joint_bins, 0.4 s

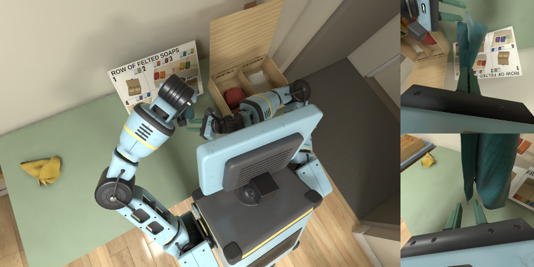R joints 134 32 -87 128 60 -59 61, 467 30 1027, 53 59 -61, 74 -67 0, 25. L joints 156 22 -79 82 -76 92 33, 536 51 1222, 40 -26 -88, 54 84 1, 2. Torso joints 342. Base. Camera 225 214 1868, 22 -23 -95, -48 -87 10

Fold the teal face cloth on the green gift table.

121 120 124 117 119 132 126 59 128 128 128 128 128 128 128 8 128 128 128 128
